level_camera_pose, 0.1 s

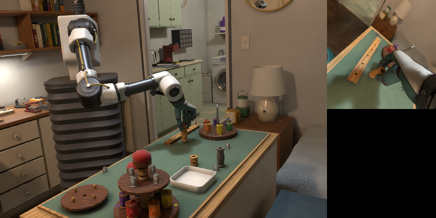R 61 394 1261, 0 100 0, 56 0 83, 21, tips 16 28 124, 23 64 125, 6 65 126, -10 40 62, -21 40 56. Base. Camera 479, -2 24 97, 100 7 0
R515599565500600500556500583021t500500500i500500500m500500500r500500500l500500500 B500500500

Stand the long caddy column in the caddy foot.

R519592567500600500561500579007t500511497i499496499m500494498r500500497l500500498
